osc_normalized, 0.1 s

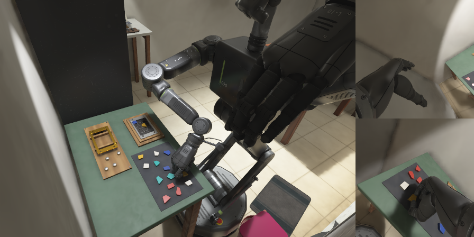R 359 114 3, 3 1 -100, 96 28 3, 7, tips 18 30 106, 18 61 108, 6 43 72, -10 40 64, -21 39 57. L 456 401 577, 0 0 -100, -100 0 0, 96, tips 15 12 123, 21 -106 124, 4 -106 125, -13 -107 122, -28 -104 102. Base. Camera 689 528 756, -43 -63 -65, -85 52 6

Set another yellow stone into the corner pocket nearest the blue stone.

[0.000, 0.000, 0.000, 0.000, 0.000, 0.000, 1.00, 0.000, 0.000, 0.000, 0.003, -0.007, -0.002, 0.000, 0.000, -0.011, 0.000, 0.000, -0.010, 0.000, 0.000, 0.000, 0.000, 0.000, 0.000, 0.000, 0.000, 0.000, -1.00, 0.000, 0.000, 0.000, 0.000, 0.000, 0.000, 0.000, 0.000, 0.000, 0.000, 0.000, 0.000, 0.000, 0.000, 0.000, 0.000, 0.000, 0.000]
